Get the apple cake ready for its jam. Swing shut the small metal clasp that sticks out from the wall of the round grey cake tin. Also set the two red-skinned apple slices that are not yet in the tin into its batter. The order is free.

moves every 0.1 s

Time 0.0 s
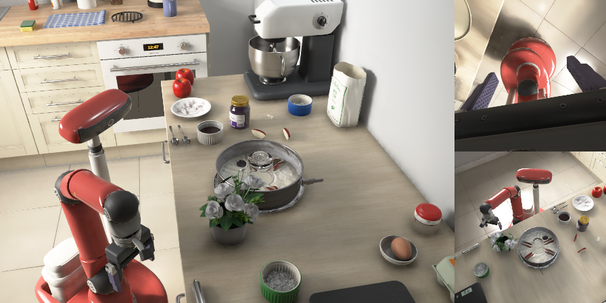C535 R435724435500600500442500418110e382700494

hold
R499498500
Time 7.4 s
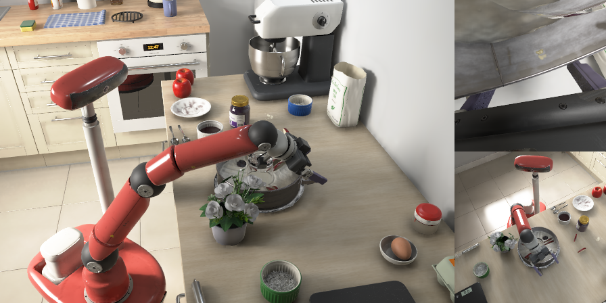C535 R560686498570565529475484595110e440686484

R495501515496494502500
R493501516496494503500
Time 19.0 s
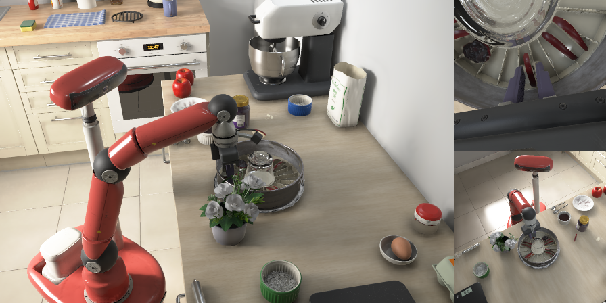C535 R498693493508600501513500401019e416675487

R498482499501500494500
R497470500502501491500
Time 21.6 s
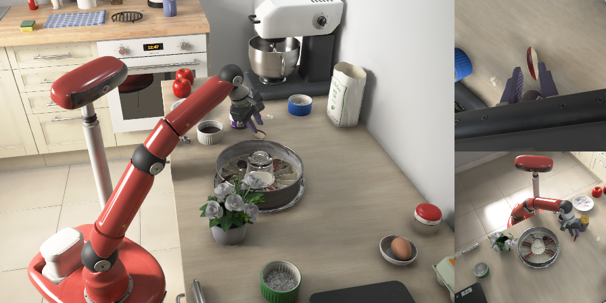C535 R522691558538590521444540428025e437686509

R503515502500501503500
R503514502
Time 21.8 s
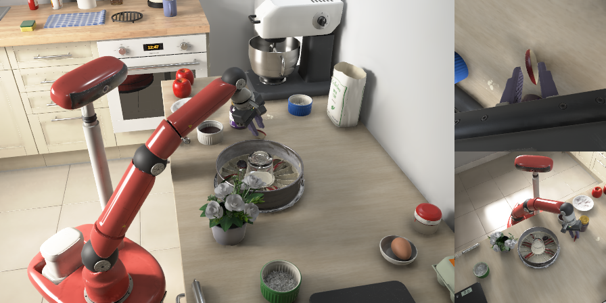C535 R523694558536591520442539428025e438687509

R501508501500500501500
R499502500
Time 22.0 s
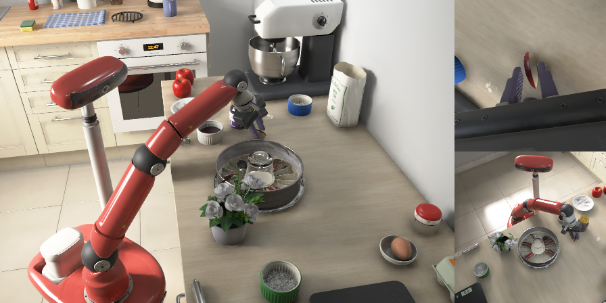C535 R523696558535591520442538428025e438687509

hold
R499499500500500500497
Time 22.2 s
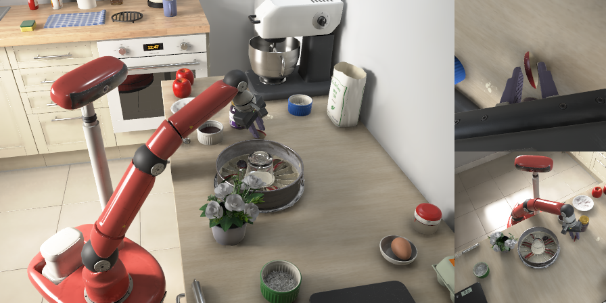C535 R524696558535591520442538428025e438687509

hold
R499499500500500500497
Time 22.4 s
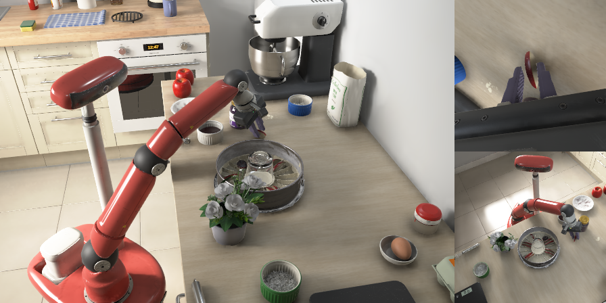C535 R524696559535591520442538428019e438687509

R498499499
R498499499500500500497
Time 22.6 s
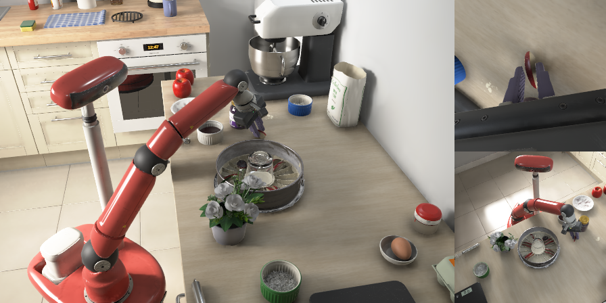C535 R524695558535591520442538428016e438687509

hold
R499500500500500500497
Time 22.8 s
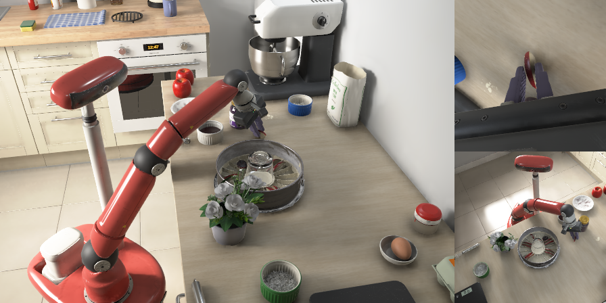C535 R524695558535591520442538428013e438687509

hold
R499499500500500500497
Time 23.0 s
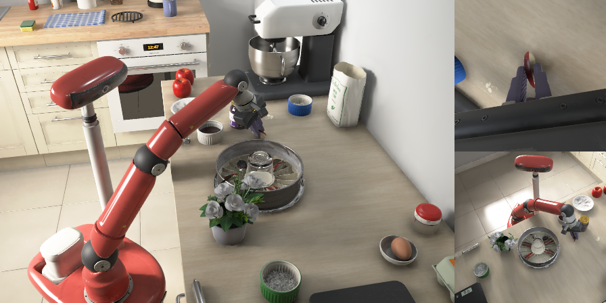C535 R524695558535591520442538428010e438687509

hold
R499500499500500499497
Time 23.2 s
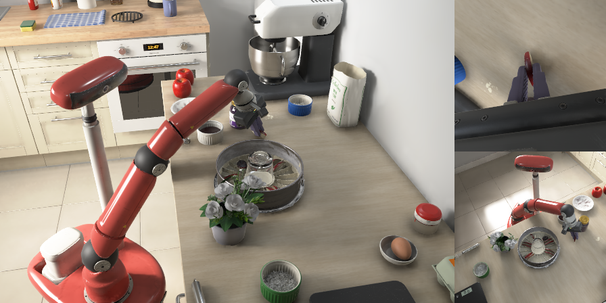C535 R524695559535592520442538428009e439687509

R498499499
hold
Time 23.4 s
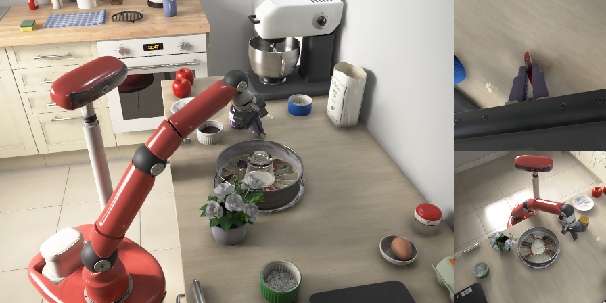C535 R524695558535591520442538428008e438687509

hold
hold
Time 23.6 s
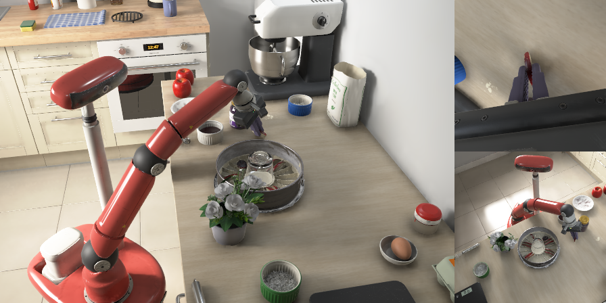C535 R524695558535591520442538428008e438687509

R497488499502500496500
R495477497504500493500
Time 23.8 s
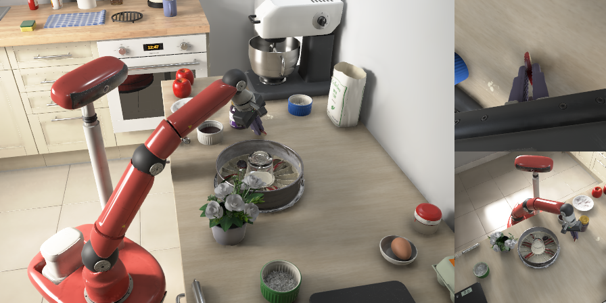C535 R524694558537591521443540428008e437686508

R490469489504498492500
R486469481502495493500
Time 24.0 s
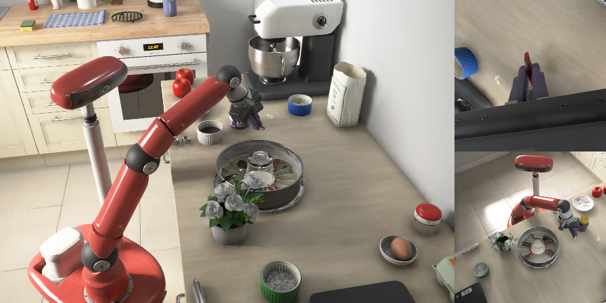C535 R521687556543587525447546429008e433684506

R482469471499492494500
R479470464497492495500
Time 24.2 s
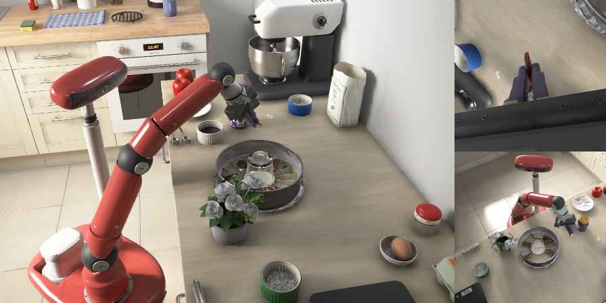C535 R518680549545585526454547425008e429681502

R479474458494492496500
R479479455491493497500
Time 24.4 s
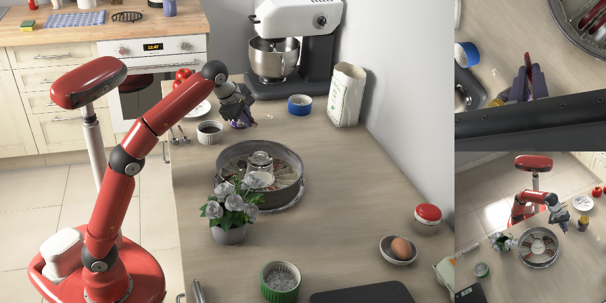C535 R513675541546585525459545421008e424678498

R480485453488493499500
R480489450485494501500
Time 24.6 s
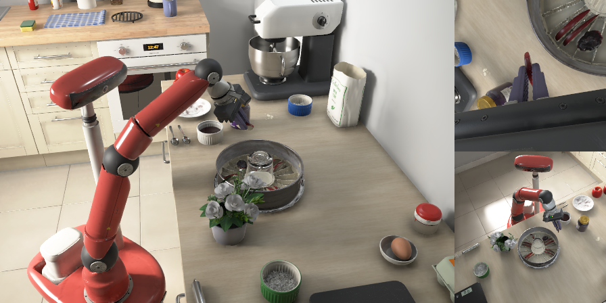C535 R510673533546587521462540417008e420677496

R481494448483495503500
R480497448482495505500
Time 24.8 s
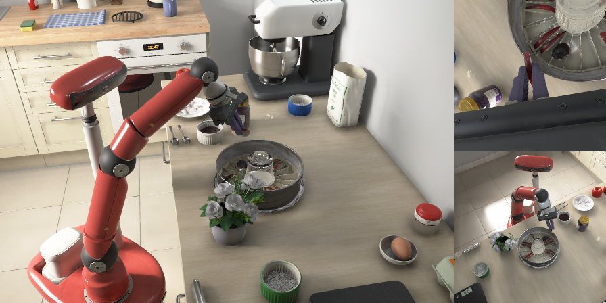C535 R506672520543590510466526410008e418676494

R480500451482495506500
R482502456483496507500
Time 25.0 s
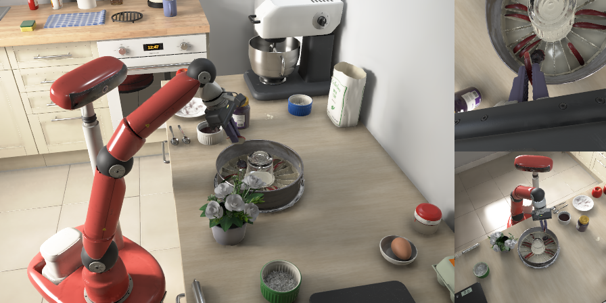C535 R502672511538592500468514406008e417675493

R485502466487497507500
R489503476490498506500
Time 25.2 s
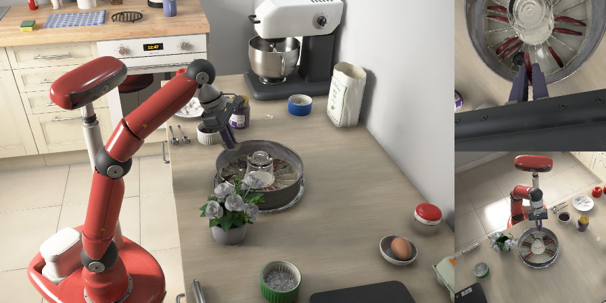C535 R499672504534594494470504405008e416675492

R493502487
hold
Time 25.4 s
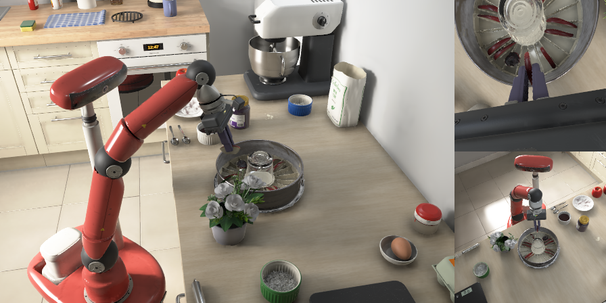C535 R498673502532594491470501405008e416675492

R498499499499500501500
hold
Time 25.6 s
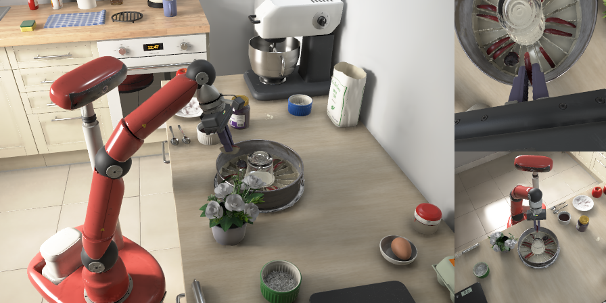C535 R498673502532594490470500405008e416675492

hold
hold
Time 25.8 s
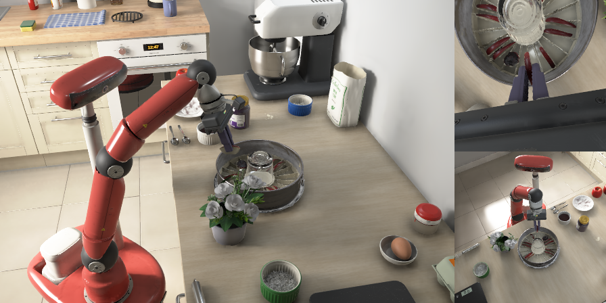C535 R498673502532594490470500405008e416675492

hold
R499508499501500503500
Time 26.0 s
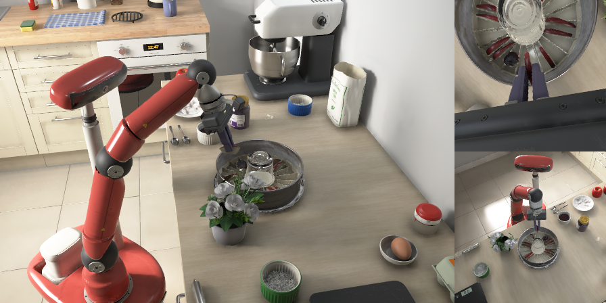C535 R498673502531594490470500405008e416675492

R500519499503500507500
R500529499504500510500
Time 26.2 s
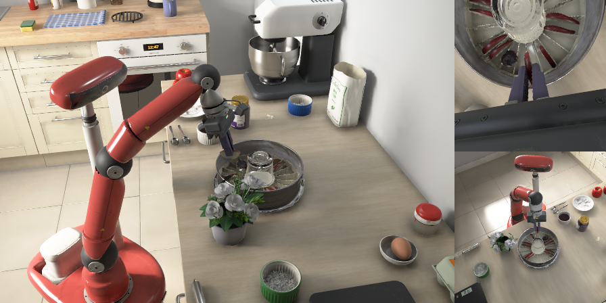C535 R499678502525596492470500405008e417675492

R500533499503500511500
R500530499503500509500
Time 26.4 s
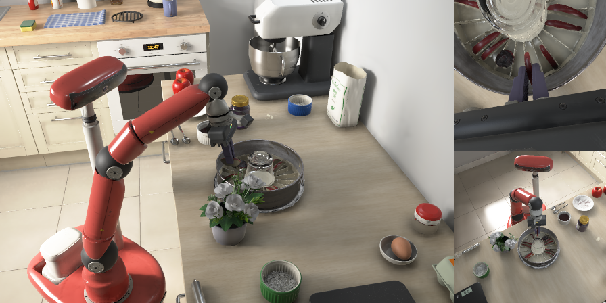C535 R499685502518598494470500405008e417675491

R500524499502500507500
R499518499502500505500
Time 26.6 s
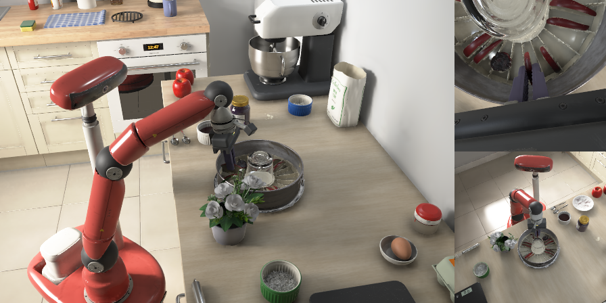C535 R499690502513599496470500405008e417675490

R499515500501500504500
R499509500
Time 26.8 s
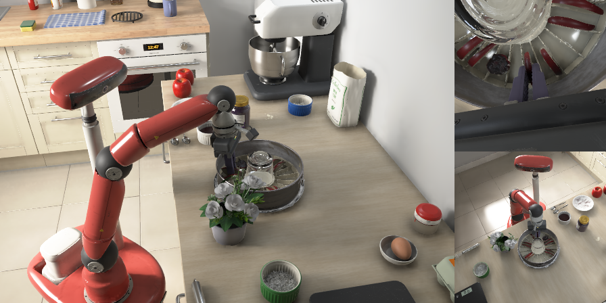C535 R499693502511599496470500405008e417675490

hold
hold
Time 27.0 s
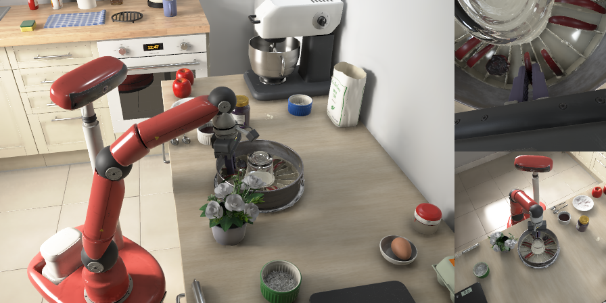C535 R499693502511599496470500405008e417675490

hold
R499499499500500500511
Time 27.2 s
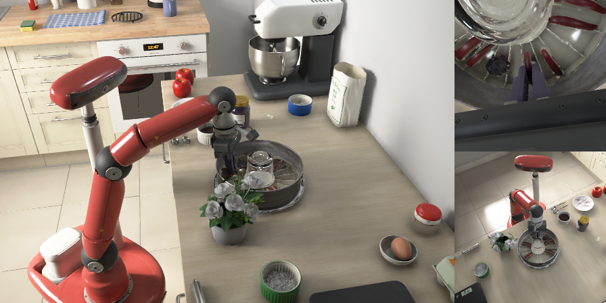C535 R499693502511599496470500405009e417675490

hold
hold
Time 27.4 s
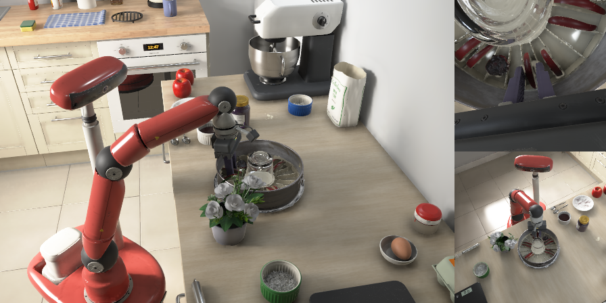C535 R499693502511599496470500405019e417675490

hold
R499498500500500499500
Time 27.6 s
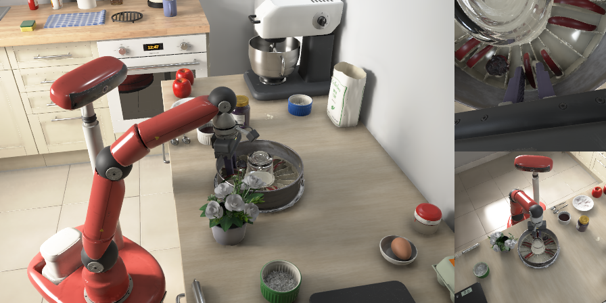C535 R499693502511599496470500405019e417675490

R498488500499500496500
R497476501498500493500
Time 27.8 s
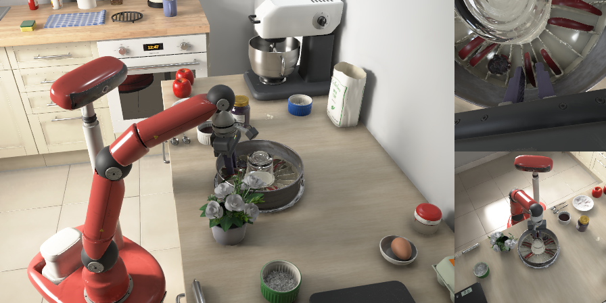C535 R499690502514599496470500405019e416675490

R496464501498500491500
R496459500497500489519
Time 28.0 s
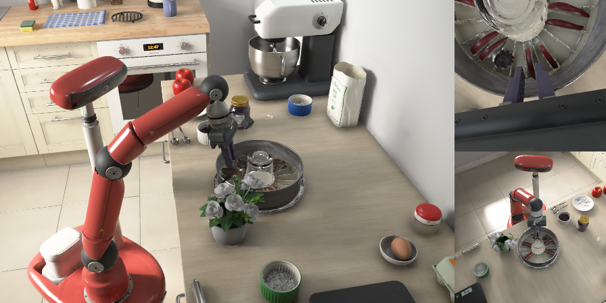C535 R499683502520598494470500405019e416675491

R488458498497500488500
R477461497498500488540
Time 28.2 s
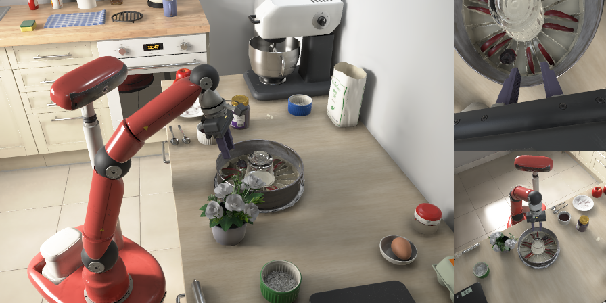C535 R496674502529595492470501405040e415675491

R469469496500499488500
R468480496500499490526
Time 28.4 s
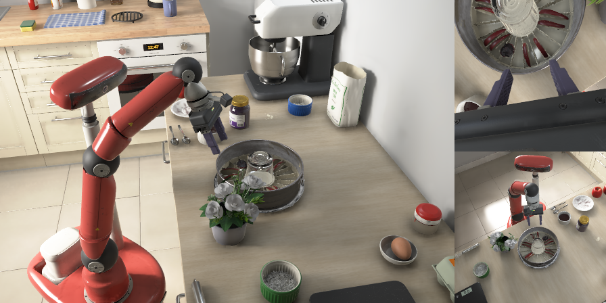C535 R490669501537593492471503404066e408673491

R471489496500500492500
R476494496501500494507
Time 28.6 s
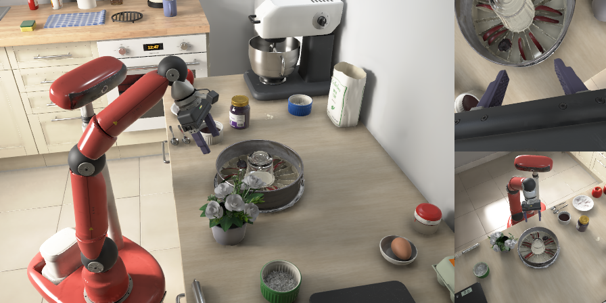C535 R484667500541591492471505404080e399672491

R481497497501500495500
R486498498
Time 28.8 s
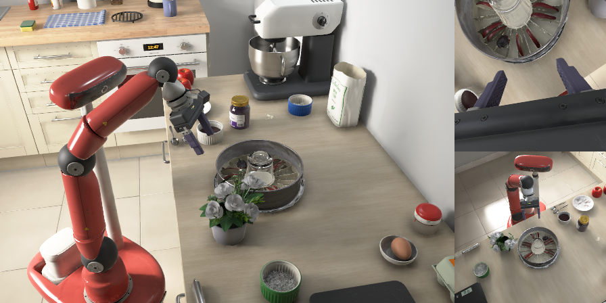C535 R480666500544589493471506404080e392672490

R493499499500500498500
hold
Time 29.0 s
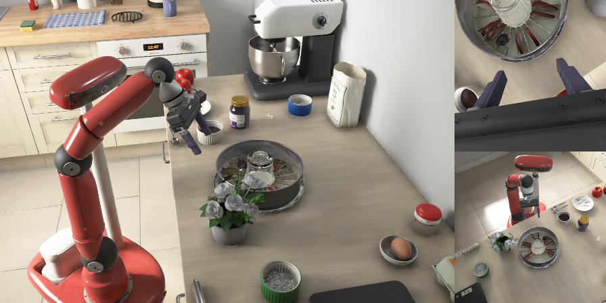C535 R479666500545589493472507404080e389672490

hold
hold
